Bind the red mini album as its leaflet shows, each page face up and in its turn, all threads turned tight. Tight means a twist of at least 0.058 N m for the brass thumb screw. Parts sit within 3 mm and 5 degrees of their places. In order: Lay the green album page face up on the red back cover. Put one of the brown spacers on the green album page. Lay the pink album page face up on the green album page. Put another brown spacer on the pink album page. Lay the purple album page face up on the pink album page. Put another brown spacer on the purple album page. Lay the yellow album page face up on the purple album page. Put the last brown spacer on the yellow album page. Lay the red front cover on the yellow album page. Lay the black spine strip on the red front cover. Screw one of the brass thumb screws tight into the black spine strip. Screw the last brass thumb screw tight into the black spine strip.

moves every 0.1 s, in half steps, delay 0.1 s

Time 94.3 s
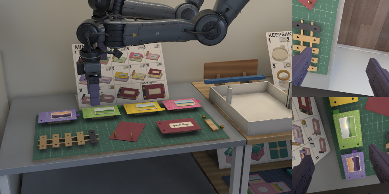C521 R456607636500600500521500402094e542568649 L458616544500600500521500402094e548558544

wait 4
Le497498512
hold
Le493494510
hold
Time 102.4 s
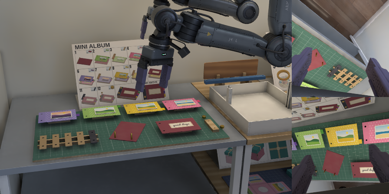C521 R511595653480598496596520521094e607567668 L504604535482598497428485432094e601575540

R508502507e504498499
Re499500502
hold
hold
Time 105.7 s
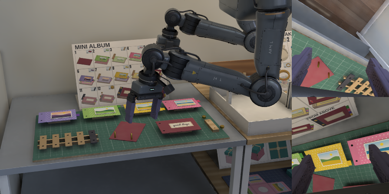C521 R522627664482598498598518506094e617598663 L495635546482598500419485443094e592606536

B502510434
B502511429
B503511425
B503511422
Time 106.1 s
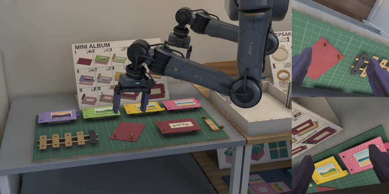C521 R535627674482598502597518485094e628598653 L484635564483598503409485461094e578606534

B503511421
B503511421
B503511422
B502511424
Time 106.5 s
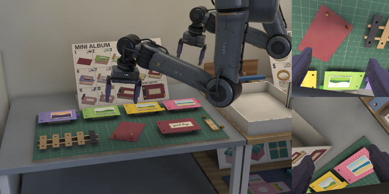C521 R553627681483598506591518462094e638597639 L477635587484598507402485485094e561606535

B502510428
B502509432
B502509437
B502508444
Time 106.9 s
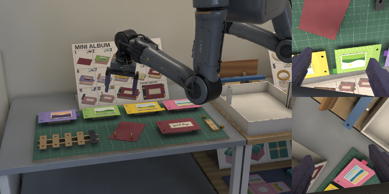C521 R570627684485598510580518443094e644597624 L475635609486598511401485506094e545606540

B502507452
B501506459
B501505468
B501503478
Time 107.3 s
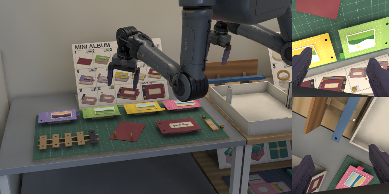C521 R581627684487598512572518432094e646597613 L477635623488598513403485520094e536606546

B500502487
hold
hold
hold
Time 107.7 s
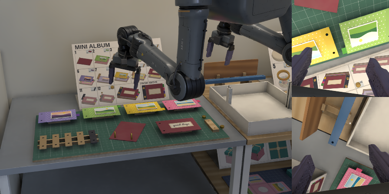C521 R584627684487598512569518430094e646598610 L478635626488598513404485524094e533606547

hold
hold
L502508493499500498500
L501516486496500498500
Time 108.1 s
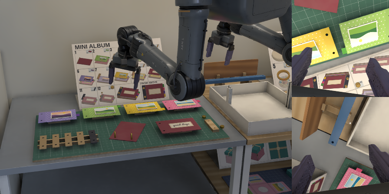C521 R584627684487598512569518430094e646598610 L477635626488598513404485523094e533606547

L505528475493500495500
L505538464492498494500
L508548454493488492500
L507550447494474490500
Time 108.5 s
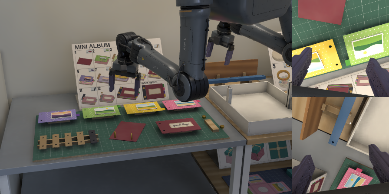C521 R584627684487598512569518430094e646598610 L478642620492599508403490522094e536606545

L509550440494454490500
L509548437495436491500
L506542431495420491500
L508532432496408493500
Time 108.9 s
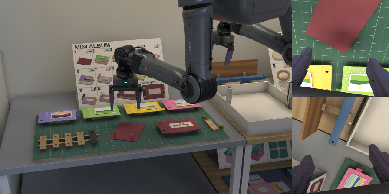C521 R584627684487598512569518430094e646598610 L480653606498600502402498483094e541605539

L506518434497400497500
L507508435499396498500
L507502438500396500500
L506502442500398500500
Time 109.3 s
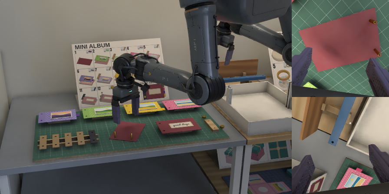C521 R584627684487598512569518430094e646598610 L482657591500600500442500418094e546603533

L504500449500408500500
L503500458499420498500e500494479
L504500468499438498500e494496481
L502500477500456500500
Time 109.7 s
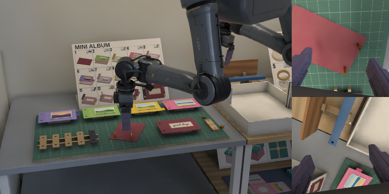C521 R584627684487598512569518430094e646598610 L482657581500600500506500400094e549601528

L501500489500476500500
L500500497
L500500500
hold
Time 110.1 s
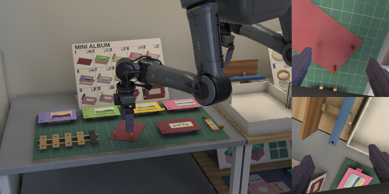C521 R584627684487598512569518430094e646598610 L483657579500600500521500402094e550601527

hold
hold
L487500491
L471500482
L456500474500498500500
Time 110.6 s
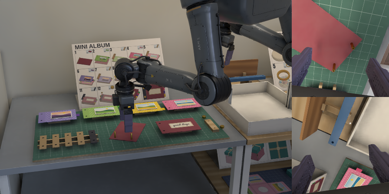C521 R584627684487598512569518430094e646598610 L481657577500600500521500402094e550601527

L448500468
L454500471
L468500478
L482500489
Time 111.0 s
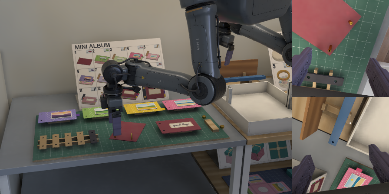C521 R584627684487598512569518430094e646598610 L471657571500600500521500402094e547603533

L495500497
hold
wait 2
L496500514498500501480
L488500532
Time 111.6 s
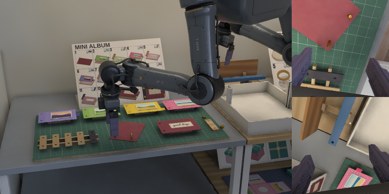C521 R584627684487598512569518430094e646598610 L469657570500600500522500402094e546603534

L479500558
L473500579
L466500598
L462498609
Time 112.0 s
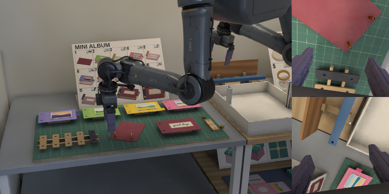C521 R584627684487598512569518430094e646598610 L465657582500600499522499402083e537605536

L459498615
L459500615
L462502612
L466504601
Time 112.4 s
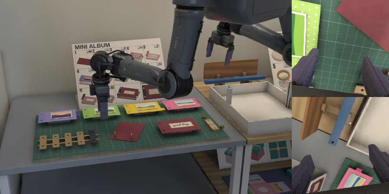C521 R584627684487598512569518430094e647598610 L457657607500600499522499402074e522605552

L473506579
L482508558
L489506533
L495504512
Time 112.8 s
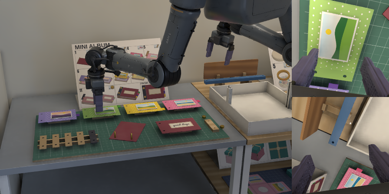C521 R584627684487598512569518430094e646598610 L451659625500600499522499402074e515602569

hold
hold
hold
L500504500
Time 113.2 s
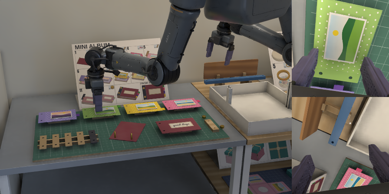C521 R584627684487598512569518430094e646598610 L450659627500600499521500402074e515601570

L500508500
L503512500
L503514500
L502516499
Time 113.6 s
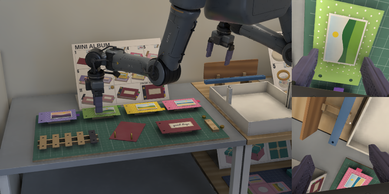C521 R584627684487598512569518430094e646598610 L450661627500600500521500402074e516601571

L500516500
L500512500
L498508501502500499479
hold
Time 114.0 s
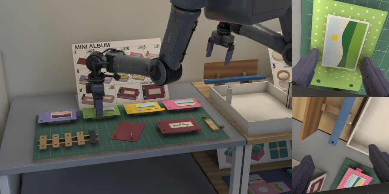C521 R584627684487598512569518430094e646598610 L451664627500600500521500402074e517601572

hold
hold
L502502499
hold
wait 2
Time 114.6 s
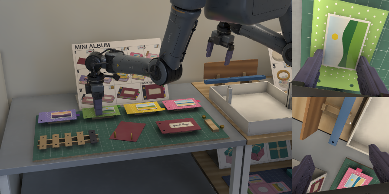C521 R584627684487598512569518430094e646598610 L450664627500600500521500402059e517601573

L502496499
L502488499
L503478497500498500500
L506472492500492500500
L522476473500476500500
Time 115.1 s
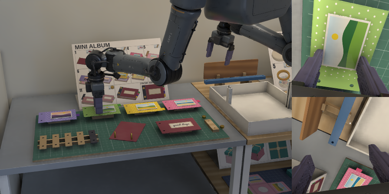C521 R584627684487598512569518430094e646598610 L451662626500600500522500402059e517601571

L540484452500460500500
L557494432500444500500
L567500421500434500500
L571502414499428498500
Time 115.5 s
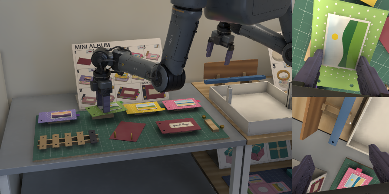C521 R584627684487598512569518430094e646598610 L459658617499600500549501413059e520604558

L574504412499426498500
L571508417499430498500e552496413
L563512427499438498500e567494434
L548514445500452500500e561494460
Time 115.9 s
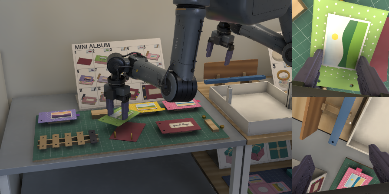C521 R584627684487598512569518430094e646598610 L474659598500600500587500451059e528604537

L530512464500468500500e544496480
L513508484500484500500
hold
L500502500
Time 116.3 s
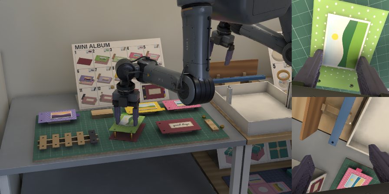C521 R584627684487598512569518430094e646597610 L482661589500600500597500476059e538603532

hold
hold
hold
L500500494
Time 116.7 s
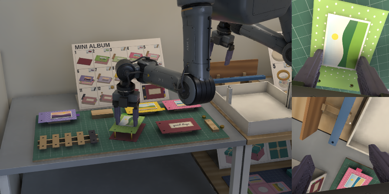C521 R584627684487598512569518430094e646597610 L482661589500600500597500476059e539603532

L502500490
L502502493
L502506499
L498510501
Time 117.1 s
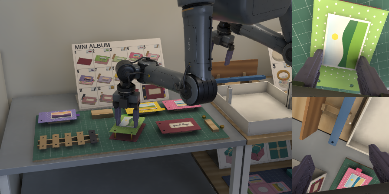C521 R584627684487598512569518430094e646597610 L482662588500600500597500476059e540603532

L500514500
L500518500
L500518500
L500518500
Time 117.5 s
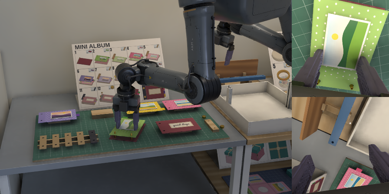C521 R584627684487598512569518430094e646597610 L482665588500600500597500476059e544604536

L499516498
L500512500
L500508500
L500504500
